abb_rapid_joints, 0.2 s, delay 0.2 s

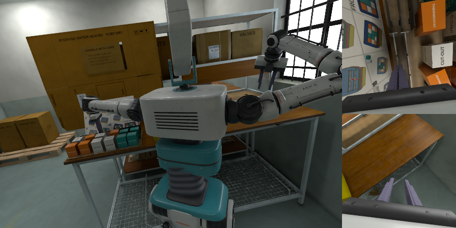R joints 145 73 -106 115 106 -94 57, 425 -328 1209, 45 9 -89, -20 -96 -20, 38. L joints 29 98 -45 50 -76 83 -105, 244 780 952, 0 1 -100, -86 -50 -1, 3. Torso joints 387. Base. Camera -562 -224 1430, 85 41 -33, 38 -91 -14
T_ROB_R: MoveAbsJ [144.9,73.1,-105.7,114.7,106.0,-93.6,57.3], vmax, fine, tool0;
T_ROB_R: g_MoveTo 37.8;
T_ROB_L: MoveAbsJ [29.4,97.6,-44.5,49.7,-75.6,82.6,-105.4], vmax, fine, tool0;
T_ROB_L: g_MoveTo 2.6;
Set_torso [386.6];
Set_base [0.0,0.0,0.0];

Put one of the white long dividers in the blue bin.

T_ROB_R: MoveAbsJ [144.9,73.2,-105.7,114.8,106.0,-93.6,57.2], vmax, fine, tool0;
T_ROB_L: MoveAbsJ [29.6,98.3,-40.8,49.7,-77.8,86.0,-105.2], vmax, fine, tool0;
T_ROB_L: g_MoveTo 0.7;
